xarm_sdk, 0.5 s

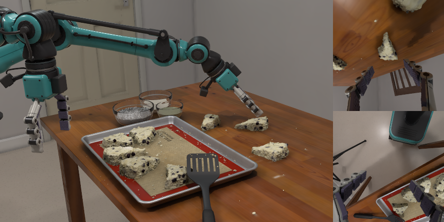R 525 -170 149, 0 0 -100, 0 100 0, 116. L 940 322 71, 62 22 -75, -33 94 0, 87. Camera 1023 -973 528, -26 91 -34, 97 25 -5
right.set_servo_cartesian([525.1, -170.4, 149.4, -180.0, -0.1, -180.0])
right.set_gripper_position(850)
left.set_servo_cartesian([939.9, 321.9, 70.5, -179.9, 41.0, -160.7])
left.set_gripper_position(637)

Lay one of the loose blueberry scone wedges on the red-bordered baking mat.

right.set_servo_cartesian([525.3, -170.3, 149.2, -180.0, 0.0, -180.0])
left.set_servo_cartesian([948.6, 327.3, 20.9, -179.9, 41.0, -160.2])
